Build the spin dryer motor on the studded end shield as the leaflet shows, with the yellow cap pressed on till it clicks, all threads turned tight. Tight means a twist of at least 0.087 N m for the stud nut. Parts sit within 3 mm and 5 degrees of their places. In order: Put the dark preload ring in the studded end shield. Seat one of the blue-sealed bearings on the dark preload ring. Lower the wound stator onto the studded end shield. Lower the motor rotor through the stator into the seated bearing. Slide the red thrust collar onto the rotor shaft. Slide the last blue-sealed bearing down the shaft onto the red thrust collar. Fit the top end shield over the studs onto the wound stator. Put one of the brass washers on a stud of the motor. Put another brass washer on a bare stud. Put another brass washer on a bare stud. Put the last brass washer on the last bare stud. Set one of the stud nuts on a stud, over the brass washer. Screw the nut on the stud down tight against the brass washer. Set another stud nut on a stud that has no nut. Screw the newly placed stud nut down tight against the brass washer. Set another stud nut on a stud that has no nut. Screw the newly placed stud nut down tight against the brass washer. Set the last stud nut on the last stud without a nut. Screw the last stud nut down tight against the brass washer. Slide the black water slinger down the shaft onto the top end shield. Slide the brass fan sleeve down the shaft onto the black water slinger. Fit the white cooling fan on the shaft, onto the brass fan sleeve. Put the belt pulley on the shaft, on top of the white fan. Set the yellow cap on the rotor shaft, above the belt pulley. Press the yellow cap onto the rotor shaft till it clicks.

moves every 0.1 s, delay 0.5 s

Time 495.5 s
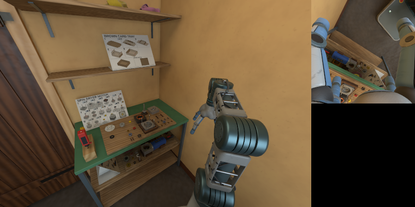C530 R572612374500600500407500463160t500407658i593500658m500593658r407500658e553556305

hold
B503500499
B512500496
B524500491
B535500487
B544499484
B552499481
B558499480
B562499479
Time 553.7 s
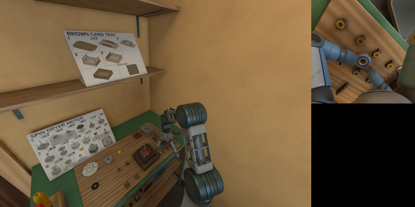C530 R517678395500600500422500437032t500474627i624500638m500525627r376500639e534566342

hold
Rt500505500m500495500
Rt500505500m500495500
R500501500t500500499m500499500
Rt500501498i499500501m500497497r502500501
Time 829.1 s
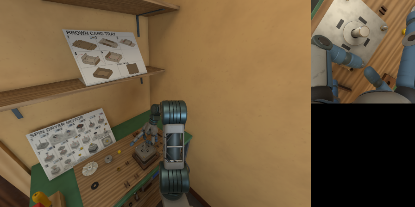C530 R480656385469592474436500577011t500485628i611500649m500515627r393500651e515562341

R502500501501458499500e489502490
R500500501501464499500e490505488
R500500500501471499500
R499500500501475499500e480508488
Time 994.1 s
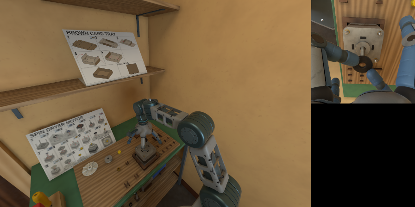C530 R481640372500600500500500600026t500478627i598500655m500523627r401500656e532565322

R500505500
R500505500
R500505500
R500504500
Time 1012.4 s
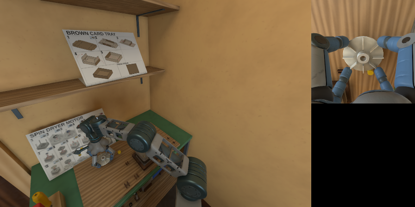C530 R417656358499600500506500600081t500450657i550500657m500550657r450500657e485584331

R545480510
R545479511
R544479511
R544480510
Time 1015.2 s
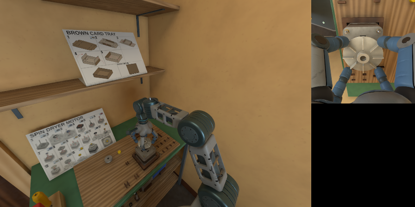C530 R481638372500600500506500600081t500450657i550500657m500550657r450500657e532564322

R500514500e500505499
R500515500e500505499
R500512500e499505500
R500507500e500502500
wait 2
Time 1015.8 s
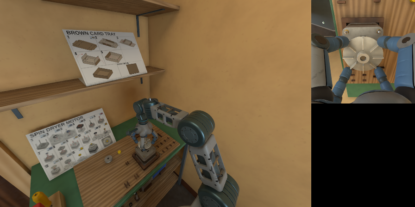C530 R481640372500600500506500600081t500450657i550500657m500550657r450500657e532565322

hold
Rt500503500i496500500m500496500r504500500
R500500500t500501500i499500500m500499500r499500500
Rt500498500i502500500m500502500r498500500
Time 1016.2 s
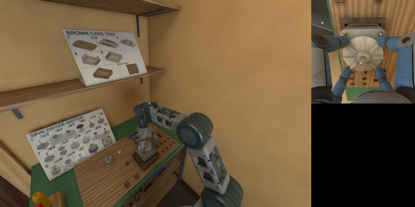C530 R481645372500600500506500600081t500450657i550500657m500550657r450500657e532567322

R500498500t500496500i504500500m500504500r496500500
R500488500t500494500i506500500m500505500r495500500
R499476500
R492468499i503500500
R482467498i501500500r499500500
R468482497
R456502496
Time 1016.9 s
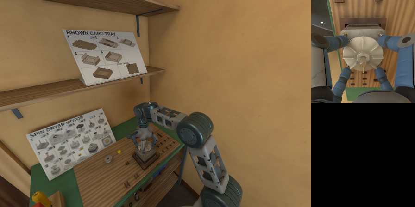C530 R481645372500600500506500600086t500448658i552500657m500553657r447500658e532566322

R451515496
R451520496
R453521496
R453521496
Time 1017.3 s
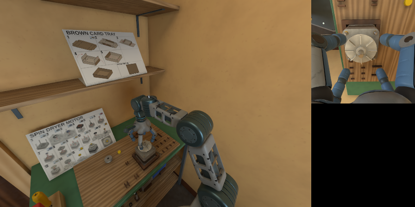C530 R478632372500600500506500600094t500443658i557500657m500556658r444500658e530565322

R453521496
R453521496501499501500e462523509
R453522496
R456523496
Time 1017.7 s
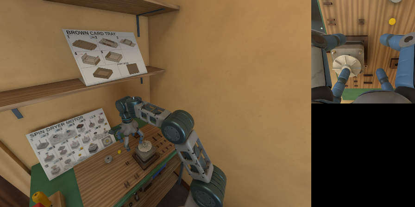C530 R458636370501600500506500600094t500443658i557500657m500556658r444500658e516569328

R462527497
R470529497
R482526498
R491521500
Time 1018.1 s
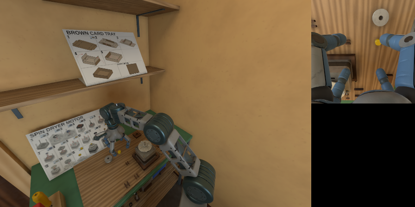C530 R437646369501600500506500600094t500443658i557500657m500556658r444500658e500577333

R498512500
R500504500
hold
hold
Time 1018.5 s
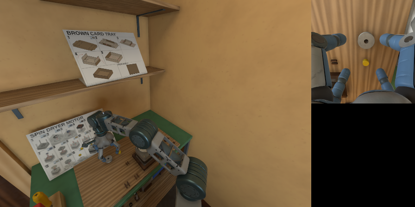C530 R421657367501600500506500600094t500443658i557500657m500556658r444500658e485586336

R500505500t500512500i488500500m500488500r512500500
R501510500
R500512500t500512500i488500500m500488500r512500500
R500511500t500511500i488500500m500488500r512500500
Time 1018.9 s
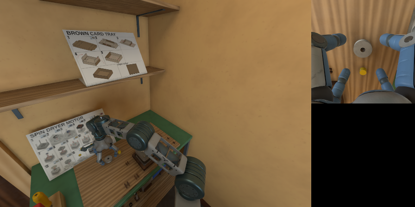C530 R418663367500600500506500600094t500443658i557500657m500556658r444500658e483588336

R500511500t500504499i495500499m500495499r505500499e499509501
R501511500t500504500i496500500m500496500r504500500e499507501
R501511500500500500500t500502499i497500499m500497499r503500499e498504501
R500510500t500506499i493500498m500492498r508500498e498503501
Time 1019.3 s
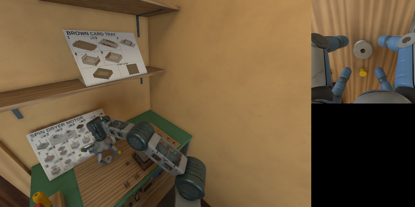C530 R418665367500600500505500600078t500452658i549500658m500549658r451500658e483589336

R500506500t500501500i499500500m500498500r502500500e501504500
Rt500503499i495500499m500495499r505500499e501503500
R500500500t500500501i500500501m500500501r500500501
Rt500499501i501500501m500502501r498500501
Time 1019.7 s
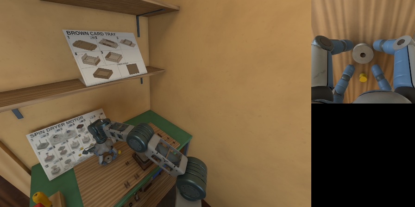C530 R418670367500600500506500600061t500460657i540500657m500540657r460500657e482591337

Rt500503501i498500501m500498501r502500501
Rt500505500i497500501m500496501r504500501
Ri496500500
Rt500505500i496500500m500495500r505500500
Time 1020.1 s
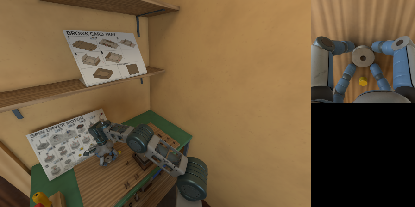C530 R418673367500600500505500600053t500463657i537500656m500536657r464500657e482593337

Rt500505500i495500500m500494500r506500500
Rt500499500m500497500r501500500
Rt500502499i499500500m500497499r503500499
Rt500505498i495500498m500493497r507500497
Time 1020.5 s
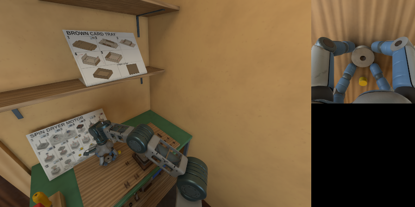C530 R418673367500600500505500600049t500466658i535500657m500534657r466500657e482593337

Rt500509497i490500496m500488495r512500495
Rt500510497i488500495m500486495r514500495
R500499500m500487495
R501491500
R503482500t500508497
R511474501
R520470502
R531469503
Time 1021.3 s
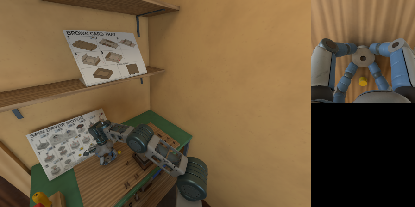C530 R418673367500600500505500600041t500469657i531500657m500530658r470500657e482593337

R538471502
R542473503
R543474504
R543475504
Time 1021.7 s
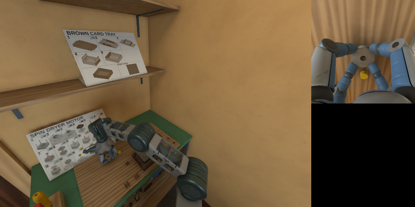C530 R421666367500600500505500600041t500470657i530500657m500530658r470500658e485589336

R543475503
R543475503e533487490
R543474504
R544474504
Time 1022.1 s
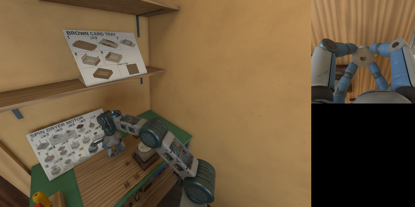C530 R436654369499600501505499600041t500470657i530500657m500530658r470500658e499580333

R543475504
R540480504
R536486503
R527497502
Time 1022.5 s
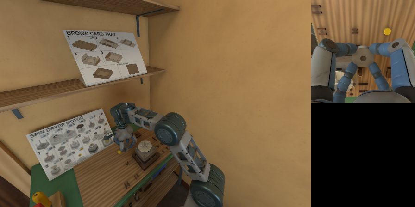C530 R454642370499600501505499600041t500470657i530500657m500530658r470500658e514571329

R517505502
R507506501
hold
R500500500
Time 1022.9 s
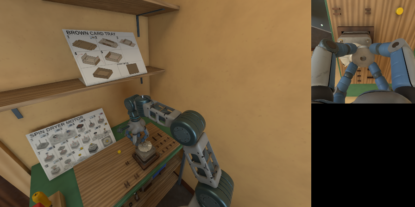C530 R473632371499600501505499600041t500470657i530500657m500530658r470500658e528565324

hold
hold
R500502500
R500504500
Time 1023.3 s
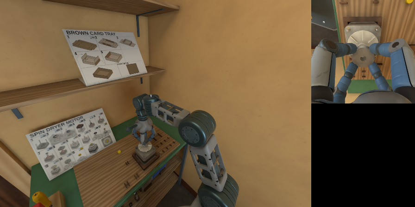C530 R481632372500600500505500600041t500470657i530500657m500530658r470500658e533564321

R500505500
R500505500
R500505500
R500505500
R500506500
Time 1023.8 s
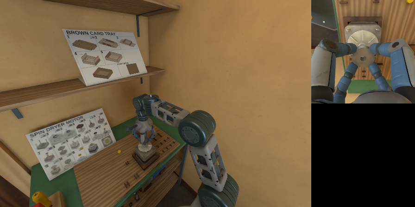C530 R481633372500600500505500600041t500470657i530500657m500530658r470500658e533564321

R500506499
R500506500
R500505500
R500505500
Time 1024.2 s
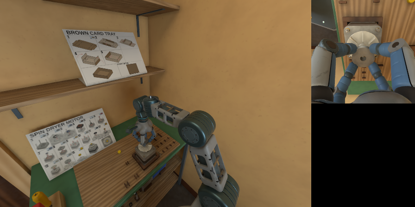C530 R481635372500600500505500600041t500470657i530500657m500530658r470500658e533564321

R500505500
R500506500
R500506500
R500504500
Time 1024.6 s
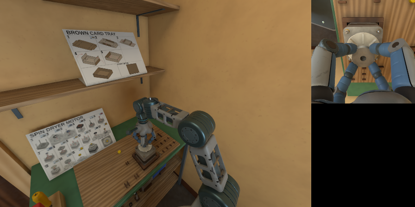C530 R481638372500600500505500600041t500470657i530500657m500530658r470500658e532565321

hold
hold
Rr512500496
Rt500504499i495500498m500494498r506500498
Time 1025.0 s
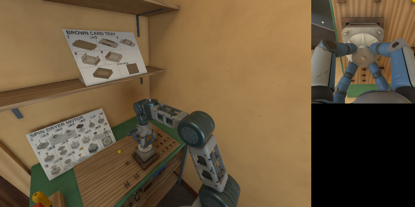C530 R481640372500600500505500600041t500470657i530500657m500530658r470500658e532565322

R500500500500499500500t500499500i501500500m500501500r499500500
Rt500498500i502500500m500503500r498500500
R500498500500500500500t500496500i504500500m500504500r496500500
R500489500
R498479500m500503500r497500500
R489475502t500499500
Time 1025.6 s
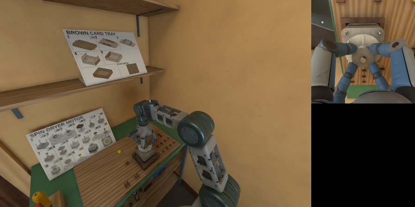C530 R481641372500600500505500600041t500470657i530500657m500530658r470500658e532565322

R477480504t500499500e483507510
R466496506
R459513506
R456523507
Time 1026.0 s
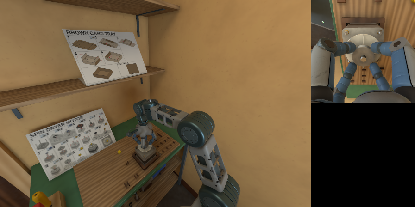C530 R481639372500600500505500600049t500466658i534500657m500534658r466500658e532565321

R456525508
R458524507
R458524507
R458526507
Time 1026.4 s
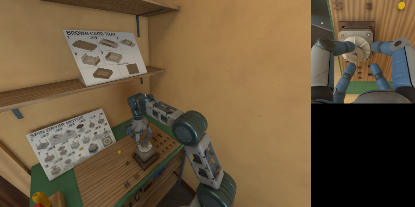C530 R475632373500600500505500600052t500465658i535500657m500536658r465500658e526567325

R460527507
R467529506
R476530504e478519508
R486526502e488516504
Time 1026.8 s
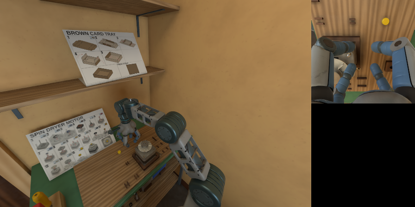C530 R454642377501600500505500600052t500465658i535500657m500536658r465500658e511574334

R494521501
R498511501
hold
R500500500
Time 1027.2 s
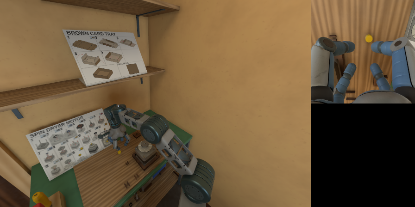C530 R437654380501600500505500600052t500465658i535500657m500536658r465500658e496582340

hold
R500501500t500506500i495500501m500493500r507500500
R500507500t500502500i499500500m500497499r503500499
R501514500t500505498i493500498m500492497r508500497
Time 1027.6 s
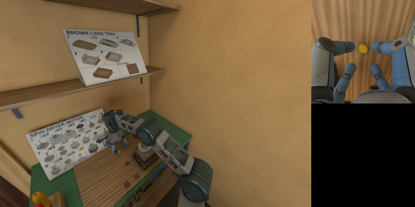C530 R433663381500600500505500600052t500465658i535500657m500536658r465500658e492587341

R501517500t500505500i494500500m500494500r506500500
R500516500i496500500m500496500r504500500
R500514499i497500501m500498501r502500501
R500512499t500504500i496500500m500496500r503500500
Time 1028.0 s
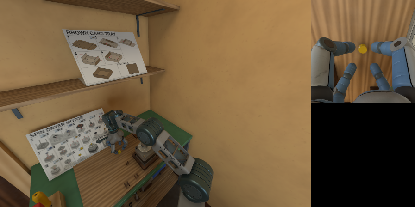C530 R433663381500600500505500600047t500467658i533500658m500533658r467500658e493587341

R501507500t500503499i495500499m500495499r504500499
Rt500503500i497500500m500497500r502500500
Rt500503499i496500499m500497499r504500499
Rt500499500i501500500m500501500r499500500
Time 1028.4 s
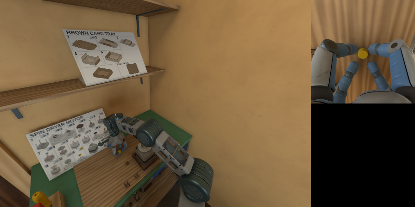C530 R433670381500600500505500600036t500472657i528500657m500527657r473500657e492589342

Rt500502499i496500499m500496499r504500499
Rt500503501i497500501m500497501r503500501
Rr503500501
Rt500503501i497500501m500497501r503500501
Rt500505500i495500500m500496500r504500500
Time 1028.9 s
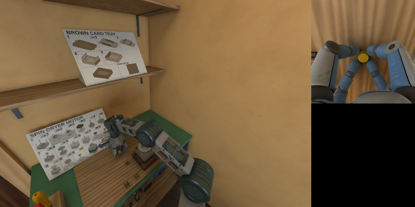C530 R433673380500600500505500600028t500476657i523500657m500523657r477500657e492590342

Rt500506500i495500500m500495500r505500500
Rt500502499i498500499m500498499r501500499
Rt500503498i495500497m500495497r505500497
R500499500
R500492500
R501482500
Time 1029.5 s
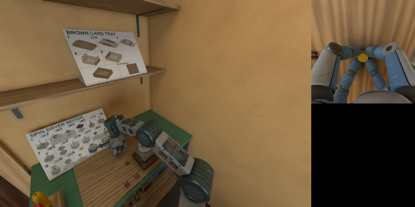C530 R433673381500600500505500600019t500481658i519500658m500519658r481500658e492590342

R506473499
R514467497e515488494
R524465496e523483491
R532466495e529480489
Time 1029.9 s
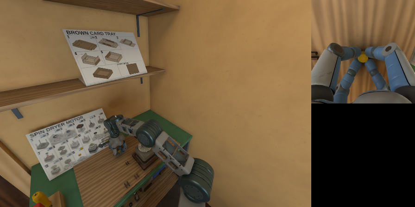C530 R433672380500600500505500600018t500481658i519500657m500519657r481500657e492590342

R536468494e532479487
R539470493
R540472493
R541472493
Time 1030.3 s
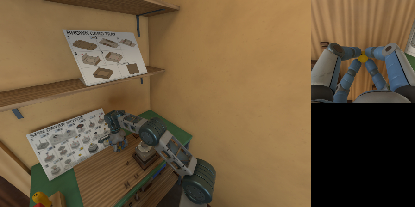C530 R437660380500600501505499600018t500481658i519500657m500519657r481500657e496586340

R541471493
R540471493
R537475494
R533479495
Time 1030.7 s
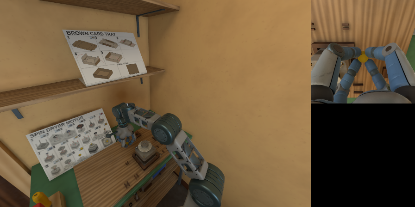C530 R453647377499600501505499600018t500481658i519500657m500519657r481500657e509576334

R527487496
R519495497
R510499498
hold
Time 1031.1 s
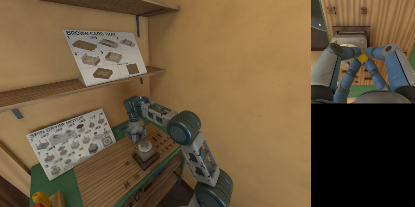C530 R471634374499600501505499600018t500481658i519500657m500519657r481500657e524568327

hold
hold
R500501500
R500503500
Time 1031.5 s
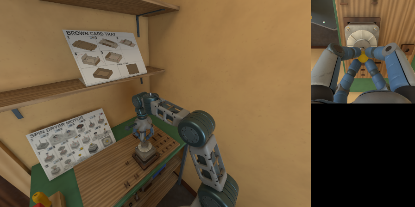C530 R481630372500600501505499600018t500481658i519500657m500519657r481500657e532564321

R500505500r504501498
R500505500
R499505501
R499506500
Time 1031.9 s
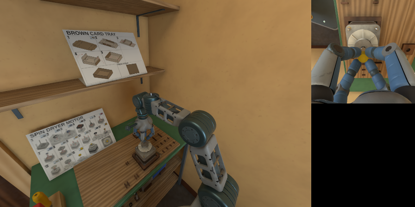C530 R481630372500600500505500600018t500481658i519500657m500519657r481500657e533564321

R500506500
R501505500
R500505500
R500506500
